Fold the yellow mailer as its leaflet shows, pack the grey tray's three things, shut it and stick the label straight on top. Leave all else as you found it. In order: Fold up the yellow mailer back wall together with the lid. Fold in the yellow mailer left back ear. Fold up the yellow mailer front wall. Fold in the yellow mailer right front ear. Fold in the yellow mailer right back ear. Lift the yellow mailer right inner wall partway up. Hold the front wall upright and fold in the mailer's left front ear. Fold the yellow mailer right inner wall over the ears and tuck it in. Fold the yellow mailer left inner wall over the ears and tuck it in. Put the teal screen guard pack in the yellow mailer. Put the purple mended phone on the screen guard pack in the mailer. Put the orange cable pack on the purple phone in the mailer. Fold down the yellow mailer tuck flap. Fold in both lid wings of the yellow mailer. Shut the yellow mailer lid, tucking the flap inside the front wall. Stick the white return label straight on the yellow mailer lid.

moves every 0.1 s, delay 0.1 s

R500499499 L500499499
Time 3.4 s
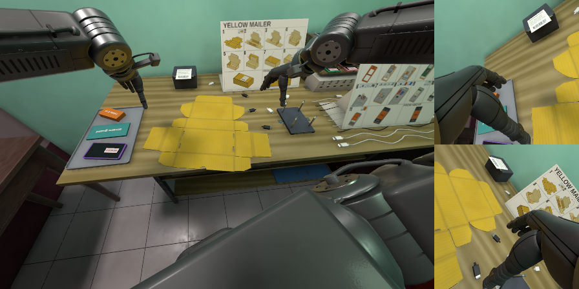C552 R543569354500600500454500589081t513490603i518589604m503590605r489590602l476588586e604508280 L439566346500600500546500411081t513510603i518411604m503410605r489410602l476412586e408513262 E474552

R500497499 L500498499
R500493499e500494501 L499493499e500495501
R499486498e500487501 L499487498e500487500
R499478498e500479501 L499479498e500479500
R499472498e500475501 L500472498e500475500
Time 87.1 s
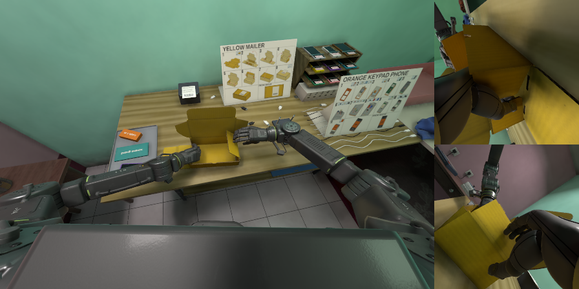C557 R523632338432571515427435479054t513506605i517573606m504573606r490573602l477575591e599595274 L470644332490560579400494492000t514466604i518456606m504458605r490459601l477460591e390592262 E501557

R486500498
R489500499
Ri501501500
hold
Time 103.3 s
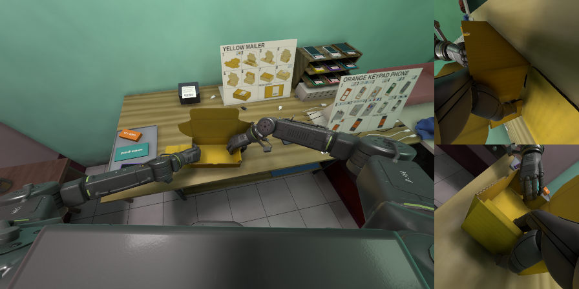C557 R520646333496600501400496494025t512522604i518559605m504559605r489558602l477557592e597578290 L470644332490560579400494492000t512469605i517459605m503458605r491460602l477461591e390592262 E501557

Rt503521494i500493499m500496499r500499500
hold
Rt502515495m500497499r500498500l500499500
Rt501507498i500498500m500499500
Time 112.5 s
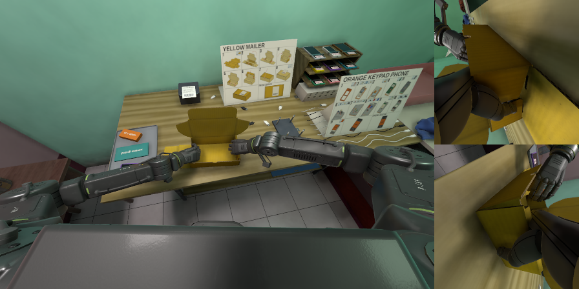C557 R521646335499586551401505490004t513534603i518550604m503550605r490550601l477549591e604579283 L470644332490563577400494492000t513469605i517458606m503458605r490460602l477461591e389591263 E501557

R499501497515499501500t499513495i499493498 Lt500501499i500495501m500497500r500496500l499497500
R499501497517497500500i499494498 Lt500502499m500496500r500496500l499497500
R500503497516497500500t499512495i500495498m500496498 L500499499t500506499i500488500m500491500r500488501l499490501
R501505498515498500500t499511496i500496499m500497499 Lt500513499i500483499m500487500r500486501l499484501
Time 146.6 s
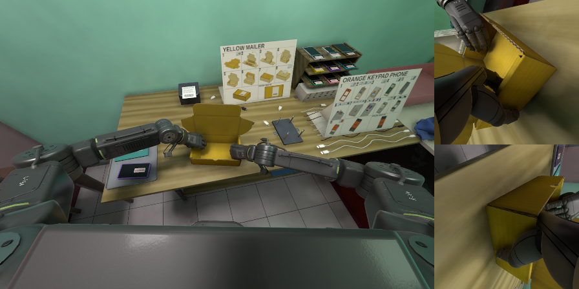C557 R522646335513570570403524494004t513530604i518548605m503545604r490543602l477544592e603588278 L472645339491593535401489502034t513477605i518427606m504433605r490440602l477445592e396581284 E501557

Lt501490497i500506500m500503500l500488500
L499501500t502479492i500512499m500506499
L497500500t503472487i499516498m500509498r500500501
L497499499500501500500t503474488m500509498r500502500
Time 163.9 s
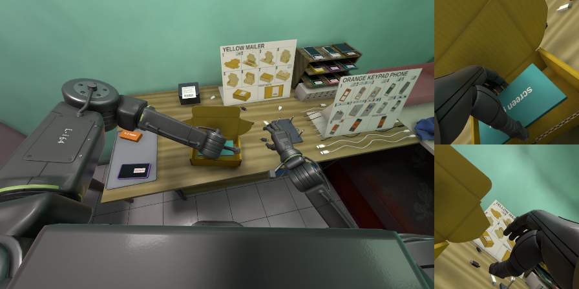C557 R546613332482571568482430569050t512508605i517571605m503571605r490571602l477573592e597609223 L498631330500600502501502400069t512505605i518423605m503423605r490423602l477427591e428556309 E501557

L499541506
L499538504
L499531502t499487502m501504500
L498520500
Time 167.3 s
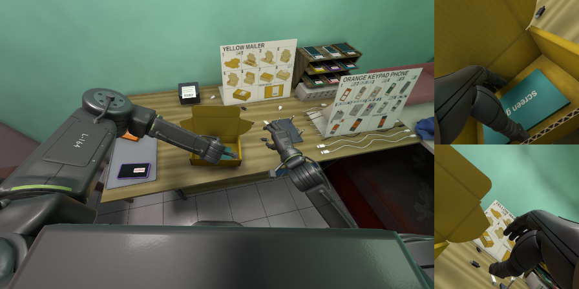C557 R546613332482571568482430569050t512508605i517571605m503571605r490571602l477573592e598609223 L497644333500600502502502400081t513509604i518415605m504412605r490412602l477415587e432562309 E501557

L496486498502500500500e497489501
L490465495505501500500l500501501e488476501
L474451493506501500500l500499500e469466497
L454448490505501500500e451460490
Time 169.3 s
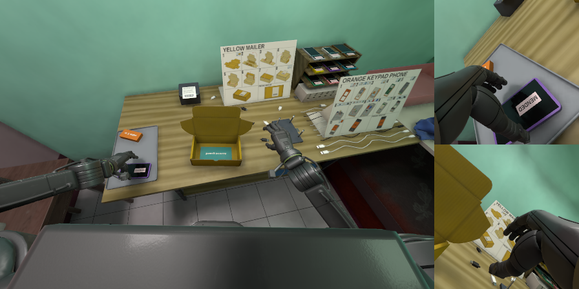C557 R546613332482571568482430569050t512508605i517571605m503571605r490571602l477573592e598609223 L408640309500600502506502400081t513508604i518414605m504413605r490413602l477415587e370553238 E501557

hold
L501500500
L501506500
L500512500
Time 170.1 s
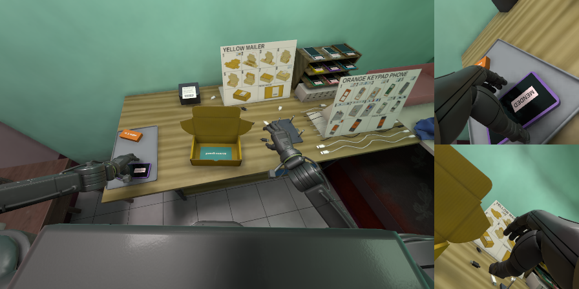C557 R546613332482571568482430569050t512508605i517571605m503571605r490571602l477573592e598609223 L408645309500600502506502400081t513508604i518414605m504413605r490413602l477415587e370554241 E501557

hold
hold
hold
hold
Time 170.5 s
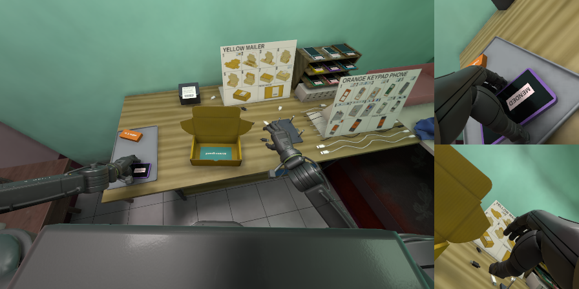C557 R546613332482571568482430569050t512508605i517571605m503571605r490571602l477573592e598609223 L408648309500600502506502400081t513508604i518414605m504413605r490413602l477415587e371555244 E501557

Lt500492501i500505500m500505500r500505500l500505502
Li500510500m500511500r500510500l500509504
Li500511500m500512500r500511500l500505502
Lt500494500i500503500m500505500r500504500l499503501
Lt500499500i500498500m500505500r500499500
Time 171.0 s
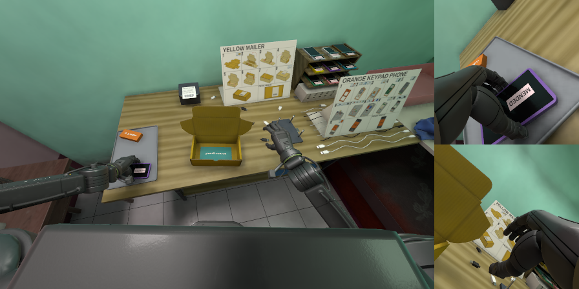C557 R546613332482571568482430569050t512508605i517571605m503571605r490571602l477573592e598609223 L408648309500600502506502400069t513503604i518423605m504422605r490422602l478424591e371555244 E501557

Lt500489501i500504500m500501500r500500499l499501500
Lt500481501i500510500m500504500r500501500
Lt501473500i500513500m500506500r500503500
Lr500504500
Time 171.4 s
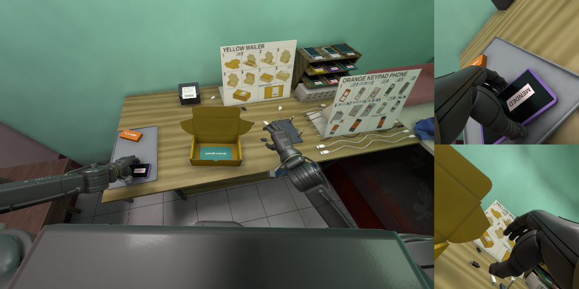C557 R546613332482571568482430569050t512508605i517571605m503571605r490571602l477573592e598609223 L408648309500600502506502400067t513502604i518423605m504422605r490422602l477428592e371555244 E501557

Lt501474499i499513500m500508500l500499499
hold
hold
L500501499r500504500
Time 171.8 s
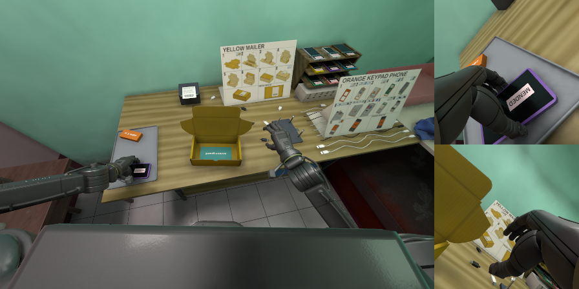C557 R546613332482571568482430569050t512508605i517571605m503571605r490571602l477573592e598609223 L408648309500600502506502400066t513501604i517423605m503422605r489422602l478430593e371555244 E501557

hold
L501493500
L503481500
L515466505
L534455510501501500500
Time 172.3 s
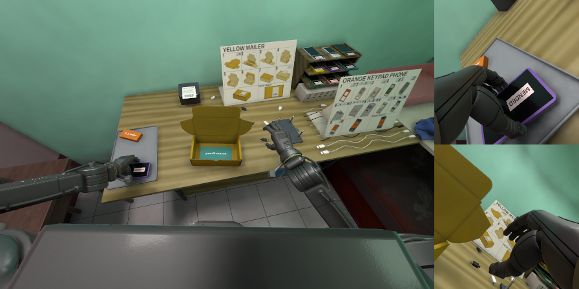C557 R546613332482571568482430569050t512508605i517571605m503571605r490571602l477573592e598609223 L410643310500600502506502400066t513501604i517423605m503422605r489423602l478430593e371554241 E501557

L553455516
L567462521500502500500e509506548
L574473524500502500500
L578481525500503500500t499475499
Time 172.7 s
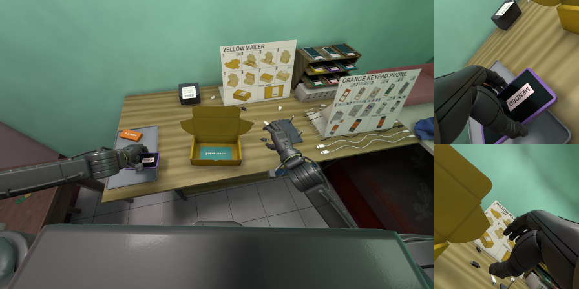C557 R546613332482571568482430569050t512508605i517571605m503571605r490571602l477573592e598609224 L428630317500600502504502400066t513501604i517423605m503423605r489423602l478429593e372555254 E501557

L580487524
L582489522500503499500
L584492518e557512578
L587495514e567508575
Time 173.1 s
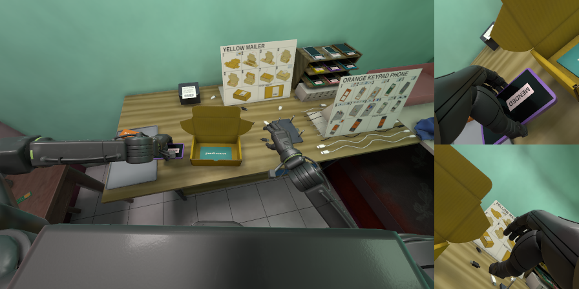C557 R546613332482571568482430569050t512508605i517571605m503571605r490571602l477573592e598609223 L452627324500600502502502400066t513501604i517423605m503422605r489423602l478429593e381558274 E501557

L587499509e578497572
L585503505e587485565
L579506504501501500500e590476554
L572509505e589474541
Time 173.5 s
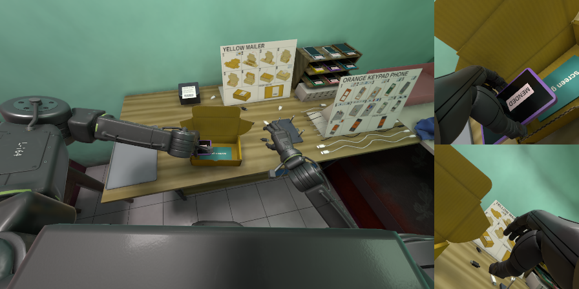C557 R546613332482571568482430569050t512508605i517571605m503571605r490571602l477573592e598609223 L480627328500600501501501400066t513501604i517423605m503422605r489423602l478429593e404559299 E501557

L556509505e572479526
L534506503e545487513
Re497502500
hold
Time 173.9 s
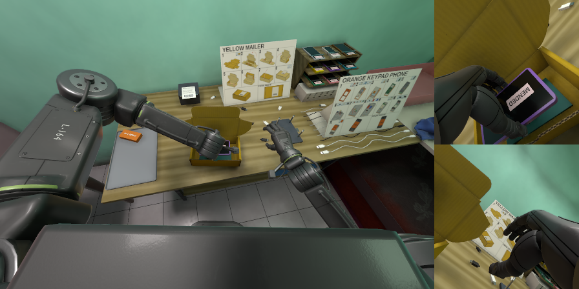C557 R546614332482571568482430569050t512508605i517571605m503571605r490571602l477573592e597609222 L497631330500600502501502400066t513501604i517423605m503422605r489423602l478428593e430552310 E501557

hold
hold
Lt498475499i501513500
hold
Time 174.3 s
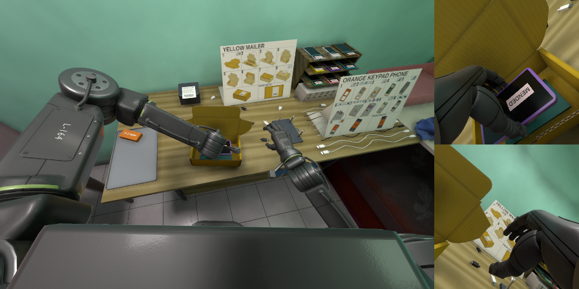C557 R546613332482571568482430569050t512508605i517571605m503571605r490571602l477573592e597609222 L498630330500600502501502400066t513501604i517423605m503422605r489423602l478428593e430551310 E501557

hold
L498499499
hold
L498499499
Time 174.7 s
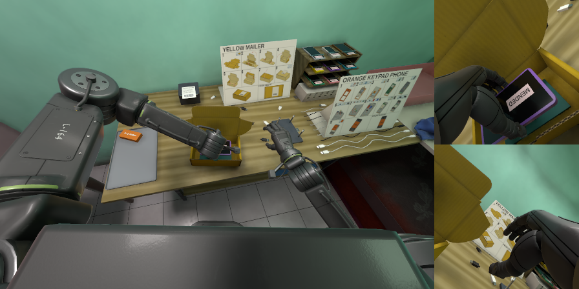C557 R546613332482571568482430569050t512508605i517571605m503571605r490571602l477573592e597609222 L497630330500600502500502400065t511501604i518423605m503422605r489422602l478428593e430551310 E501557

hold
Lt501475499i499513500l499499499
hold
L499501500
L500512502500499500500
L500525505500498500500e509517500
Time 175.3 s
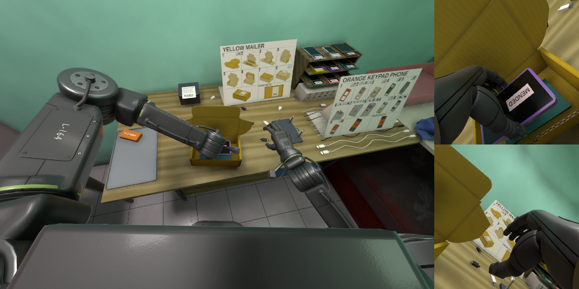C557 R546613332482571568482430569050t512508605i517571605m503571605r490571602l477573592e597609222 L497630330500600502500502400066t512501604i518423605m503422605r489422602l478430593e430551310 E501557

L500534506e511522500
L500537506e510524499
L499531504500499500500e508520499
L499523502t502475499
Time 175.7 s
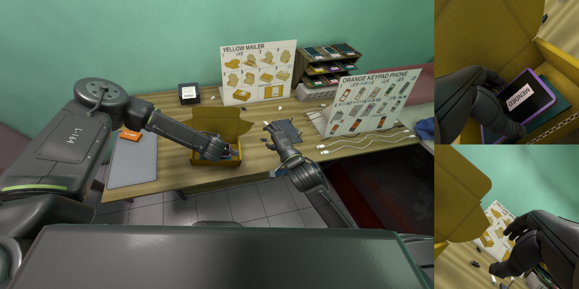C557 R546613332482571568482430569050t512508605i517571605m503571605r490571602l477573592e597609222 L497641332500600502502502400066t512501604i518423605m503422605r489422602l478430593e433559310 E501557

hold
L499505499
L499501499
hold
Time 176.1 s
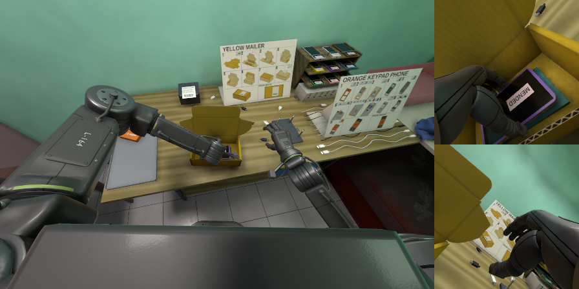C557 R546613332482571568482430569050t512508605i517571605m503571605r490571602l477573592e597609222 L497646333500600502503502400066t513501604i517423605m503422605r489422602l477429593e434561310 E501557

hold
Lt500481500i500510500m500506499
Lt500494501i500503501m500502500r500501500l500499500
Lt500501500i500499500m500499500r500499500
Lt500501500i500499500m500498500r500498500
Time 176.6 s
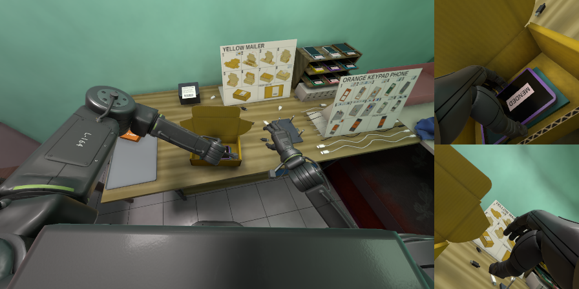C557 R546613332482571568482430569050t512508605i517571605m503571605r490571602l477573592e597609223 L497646333500600502503502400067t513502604i518422605m503422605r489422602l477429593e434561310 E501557

Lt500501500i500498500m500498500r500498500l500498499
Lt500502500i500498500m500497500r500497500l500497499
Lt500505500i500493500m500494500r500493500l500493497
Li500496500m500494500l500490497
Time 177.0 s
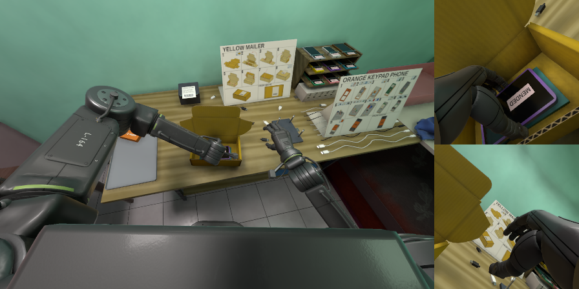C557 R546613332482571568482430569050t512508605i517571605m503571605r490571602l477573592e597609223 L497646333500600502503502400071t513504604i518420605m503420605r489420602l478429593e434561310 E501557

Li500496500r500495500l499488495
Lt499500500
Ll499494497
Ll499498499
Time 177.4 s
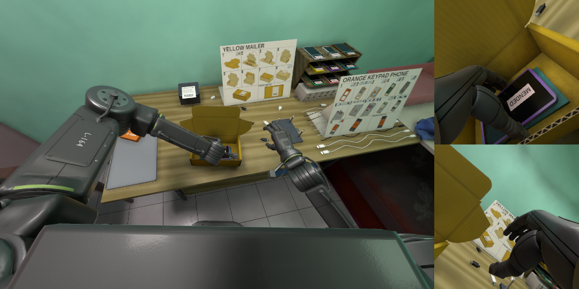C557 R546613332482571568482430569050t512508605i517571605m503571605r490571602l477573592e597609223 L497646333500600502503502400081t513508604i518414605m503414605r489413602l477416588e434561310 E501557

Ll500499499
Ll500500501
Ll500499500
L499498499
L499495499
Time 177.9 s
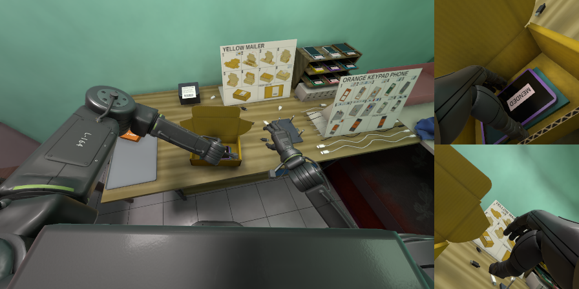C557 R546613332482571568482430569050t512508605i517571605m503571605r490571602l477573592e597609223 L497646333500600502503502400081t512508604i518414605m503414605r489413602l477414587e434561310 E501557

L499491499
L500488499
L500490499
hold
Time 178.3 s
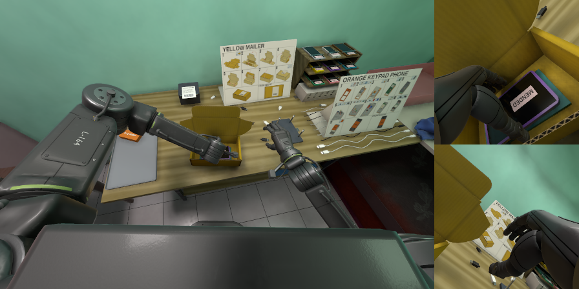C557 R546613332482571568482430569050t512508605i517571605m503571605r490571602l477573592e597609223 L497643333500600502503502400081t512508604i518414605m503414605r489413602l477414587e433560310 E501557

hold
hold
hold
L492481497504501500500t500494500i500504500m500505500r500506500l500504502
L483463494507502500500i500510500m500510500l500508504e481474499
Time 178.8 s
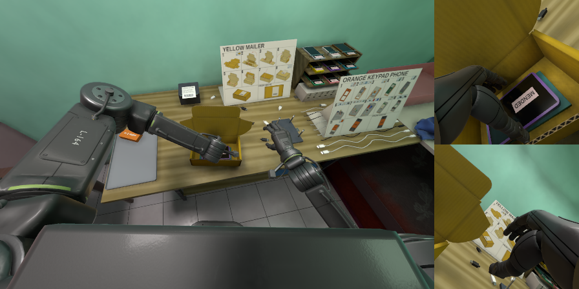C557 R546613332482571568482430569050t512508605i517571605m503571605r490571602l477573592e597609222 L497641333500600502503502400079t513507604i518415606m503415605r489414602l477415587e432559310 E501557

L464453491507502500500m500505500r500506500e462464494
Re500500500 L446457489t500495500i500503500m500505500r500506500l500503501e445463485
L430470490500501500500t500497500m500501500l500502501e430471474
L420484492497500500500t500489501i500503500m500504500e424477464
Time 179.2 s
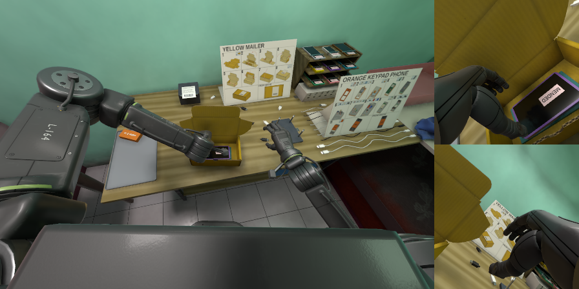C557 R546613332482571568482430569050t512508605i517571605m503571605r490571602l477573592e597609223 L482627330500600509501509400065t513500604i518422606m503422605r489423602l477423591e416547306 E501557

L415493494495500500500t500498500i500499500m500501500e418491450
L414497496495500500500t500490500i500504500m500503500e414505435
Re500500500 L415500504496503500500t500502500i500500499m500501500e419518423
L416502513497505501500i500501500e434517423
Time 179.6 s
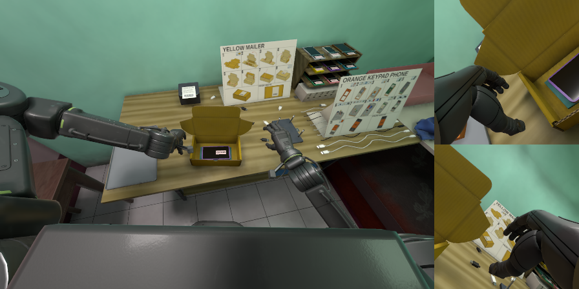C557 R546613332482571568482430569050t512508605i517571605m503571605r490571602l477573592e597609222 L458626328500600504500504400056t513493605i518424606m503424605r489424602l477423591e396545293 E501557

L418504525499507501500t500505500i500499500e453512433
L420506532500509501500m500499500e470506449
L422507537500510500500e481502464
L424507539501511500500e490502478
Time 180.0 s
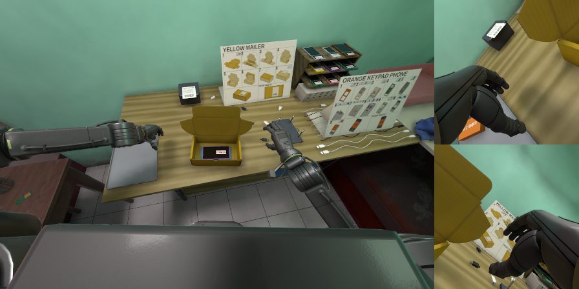C557 R546613332482571568482430569050t512508605i517571605m503571605r490571602l477573592e597609223 L431628336500600501492501400060t513497605i518424606m503425605r489424602l477423591e378550270 E501557

L427511538501510500500e496503491
L431517535501510500500e502505504
L436524532501509501500e507509514
L444527530501508501500e510516518
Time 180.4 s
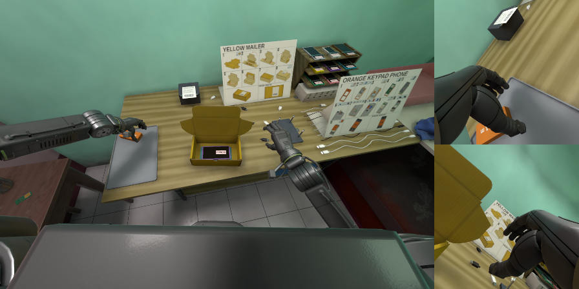C557 R546613332482571568482430569050t512508605i517571605m503571605r490571602l477573592e597609223 L407632348501600501480501402060t513497605i518424606m503424605r489424602l477423591e376551265 E501557

L461521521502505501500e509514516
Le505511508
hold
hold
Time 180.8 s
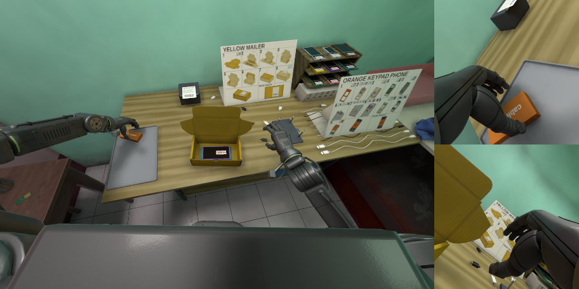C557 R546613332482571568482430569050t512508605i517571605m503571605r490571602l477573592e597609222 L394639354501600502474502403060t513497605i518424606m503424605r489424602l477423591e379555269 E501557

hold
hold
hold
hold
L502499499
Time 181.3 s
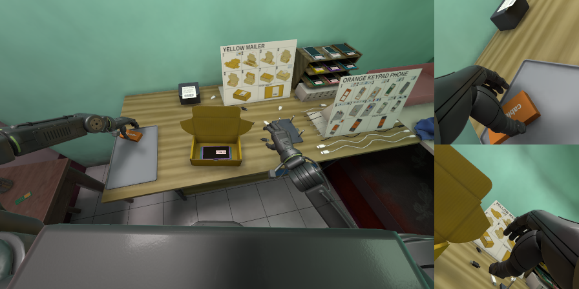C557 R546613332482571568482430569050t512508605i517571605m503571605r490571602l477573592e597609223 L394639355501600502474502403060t513497605i518424606m503424605r489424602l477423591e379555270 E501557

hold
hold
hold
hold
L497505498
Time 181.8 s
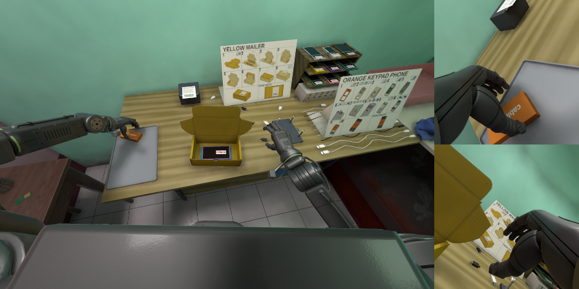C557 R546613332482571568482430569050t512508605i517571605m503571605r490571602l477573592e597609223 L395639355501600502474502403060t513497605i518424606m503424605r489424602l477423591e379555270 E501557

L494511498
L494516498
L496516498
L498515498
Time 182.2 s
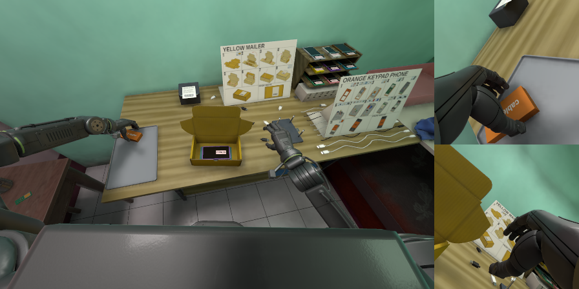C557 R546613332482571568482430569050t512508605i517571605m503571605r490571602l477573592e597609223 L393643354501600502474502403060t513497605i518424606m503424605r489424602l477423591e379558270 E501557

L500513498
hold
hold
hold
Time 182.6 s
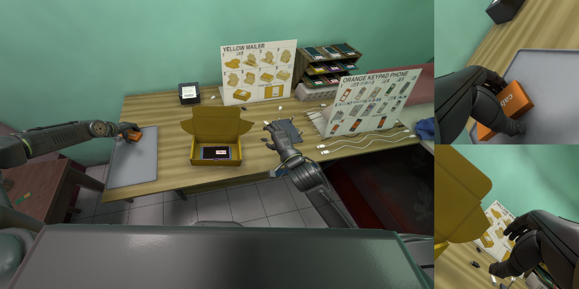C557 R546613332482571568482430569050t512508605i517571605m503571605r490571602l477573592e597609223 L393647354501600502474502403060t513497605i518424606m503424605r489424602l477423591e380560271 E501557

hold
Lt500496500i500505500m500506500r500506500l500505501
Lt500490500i500510500m500511500r500512500l500511501
Lt500489500i500511500m500511500l500506500
Lt500491500i500504500m500505500r500505500l500504500
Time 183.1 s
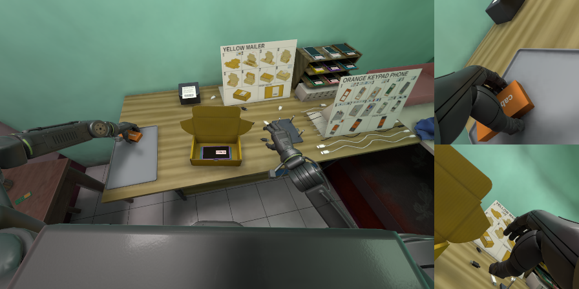C557 R546613332482571568482430569050t512508605i517571605m503571605r490571602l477573592e597609223 L393647354501600502474502403046t513491605i518432606m503432605r489433602l477432592e380560271 E501557

Lt500502500r501500500l500503500
Lt500496499i500502499r500501500l500505500
Lt500491499i500505499m500503499
Lt500486498i500507499r500502500
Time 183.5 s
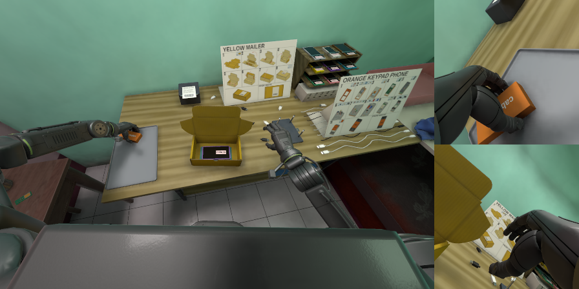C557 R546613332482571568482430569050t512508605i517571605m503571605r490571602l477573592e597609223 L393647354501600502474502403045t513491605i518433605m503433605r489433602l477435592e380560271 E501557

Lm500503499
Lt500486498i500508499m500505499r501502500
Lm500506499
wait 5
L501493499
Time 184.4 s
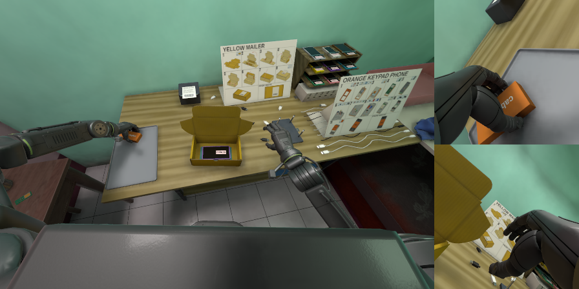C557 R546613332482571568482430569050t512508605i517571605m503571605r490571602l477573592e597609223 L393647354501600502474502403043t513490604i518434605m503434605r490434602l477435592e380560271 E501557

L503480498
L513468493500498500500
L530460484499496500500t499486498l500501500
L548460476499494500500
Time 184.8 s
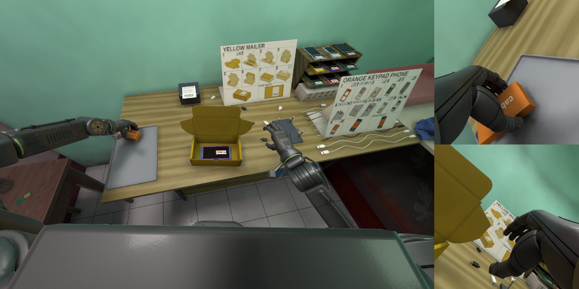C557 R546613332482571568482430569050t512508605i517571605m503571605r490571602l477573592e598609223 L395641353501600502475502403043t513490604i518434605m503434605r490434602l477436592e379557269 E501557

L560464470500492500500
L567472467501491500500
L570480466501490500500
L572486465501490500500
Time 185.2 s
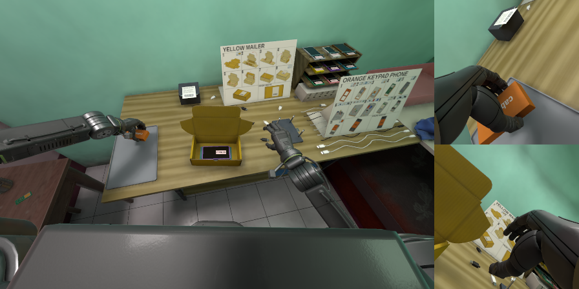C557 R546613332482571568482430569050t512508605i517571605m503571605r490571602l477573592e597609223 L414630344500600502484502401043t513490604i518434605m503434605r490434602l477436592e375552263 E501557

L573490464500490500500
L574492465500491500500
L576493467500492499500
L578495473500493499500e536512554
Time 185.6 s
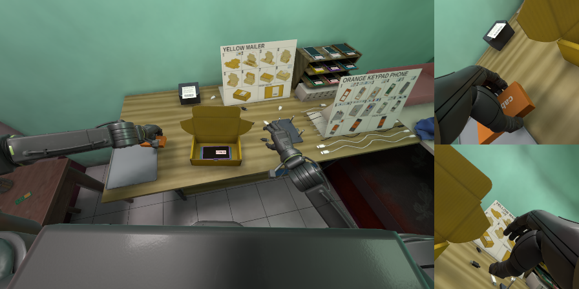C557 R546613332482571568482430569050t512508605i517571605m503571605r490571602l477573592e597609223 L441626332499600502496502400043t513490604i518434605m503434605r490434602l477436592e379556271 E501557

L581497481500495499500e549512563
L584499490e562506569
L586501495e575495570
L583503498e583484564
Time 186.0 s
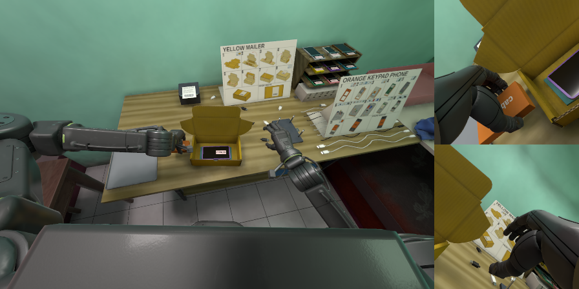C557 R546613332482571568482430569050t512508605i517571605m503571605r490571602l477573592e597609223 L465626328500600502501502400043t513490604i518434605m503434605r490434602l477436592e391559287 E501557

L577505501e587478553
L571507503e586474541
L566508504e586474530
L554507504e572479519
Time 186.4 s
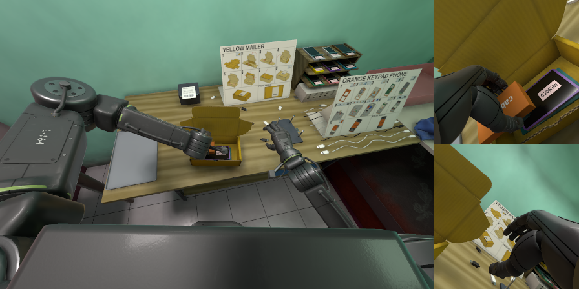C557 R546613332482571568482430569050t512508605i517571605m503571605r490571602l477573592e597609222 L490629329500600502501502400043t513490604i518434605m503434605r490434602l477436592e418554306 E501557

L534504502e545487509
Le520495503
hold
hold
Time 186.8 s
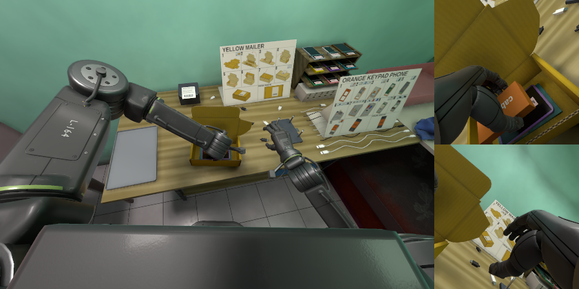C557 R546613332482571568482430569050t512508605i517571605m503571605r490571602l477573592e596609222 L501630330500600502501502400043t513490604i518434605m503434605r490434602l477436592e436548311 E501557

hold
hold
Lt498486498m501505499r499502499
L499499499
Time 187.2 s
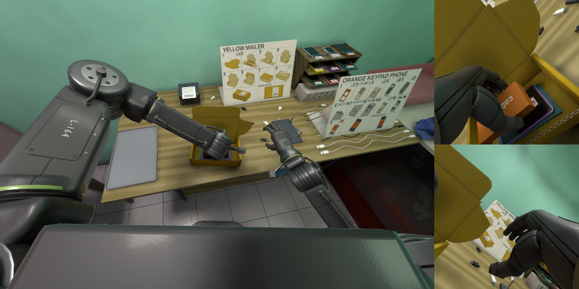C557 R546613332482571568482430569050t512508605i517571605m503571605r490571602l477573592e597609222 L502630330500600502500502400043t513490604i518434605m503434605r490434602l477436592e436548311 E501557

L497499499
hold
hold
hold
